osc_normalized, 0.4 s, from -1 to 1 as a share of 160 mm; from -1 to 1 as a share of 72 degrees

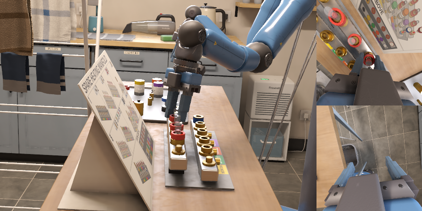R 518 -323 953, 34 0 -94, 0 -100 0, 94. L 530 656 963, 14 15 -98, 72 -70 0, 34. Base. Camera 576 1924 1338, 0 -96 -27, -100 -2 5

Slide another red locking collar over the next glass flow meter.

[0.000, 0.000, 0.000, 0.000, 0.000, 0.000, -1.00, 0.003, 0.000, -0.016, 0.000, 0.000, 0.000, 0.00, 0.000, 0.000, 0.000]
